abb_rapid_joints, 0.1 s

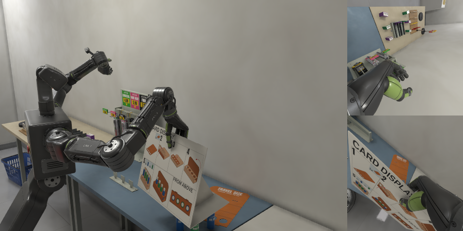R joints 101 67 -68 95 92 -101 15, 447 -367 398, -24 -7 -97, 94 23 -25, 0, tips 16 39 124, 22 53 125, 4 51 124, -13 49 121, -28 51 109. L joints 135 61 -95 96 40 -115 -151, 458 532 647, 71 69 15, 30 -48 83, 28, tips 15 -25 124, 21 -68 125, 4 -68 125, -13 -69 121, -27 -70 110. Torso joints 442. Base. Camera -117 -1511 863, 43 86 -26, 89 -45 -1
T_ROB_R: MoveAbsJ [101.4,67.0,-67.5,94.9,91.5,-100.7,14.6], vmax, fine, tool0;
T_ROB_R: g_MoveTo 0.0;
T_ROB_R: Set_thumb [16.1,39.2,124.2];
T_ROB_R: Set_index [21.5,52.8,124.8];
T_ROB_R: Set_middle [4.2,51.4,124.2];
T_ROB_R: Set_ring [-12.7,48.6,121.2];
T_ROB_R: Set_little [-27.7,50.7,108.7];
T_ROB_L: MoveAbsJ [135.2,61.3,-95.4,95.7,39.6,-114.8,-151.1], vmax, fine, tool0;
T_ROB_L: g_MoveTo 28.3;
T_ROB_L: Set_thumb [15.3,-24.9,124.5];
T_ROB_L: Set_index [21.3,-68.2,125.2];
T_ROB_L: Set_middle [3.7,-68.2,125.3];
T_ROB_L: Set_ring [-12.7,-68.6,121.2];
T_ROB_L: Set_little [-27.1,-70.4,109.6];
Set_torso [441.7];
Set_base [0.0,0.0,0.0];

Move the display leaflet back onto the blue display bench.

T_ROB_R: MoveAbsJ [101.5,66.9,-67.5,94.8,91.5,-100.8,14.6], vmax, fine, tool0;
T_ROB_R: Set_thumb [14.1,56.2,117.2];
T_ROB_R: Set_index [19.6,40.8,119.8];
T_ROB_R: Set_middle [4.2,49.4,123.1];
T_ROB_R: Set_ring [-11.9,45.8,120.1];
T_ROB_R: Set_little [-27.2,50.4,108.9];
T_ROB_L: g_MoveTo 28.1;
T_ROB_L: Set_thumb [15.3,-25.0,124.5];
T_ROB_L: Set_index [20.8,-68.8,125.3];
T_ROB_L: Set_little [-27.1,-70.5,109.7];
Set_base [-15.8,59.6,0.0];
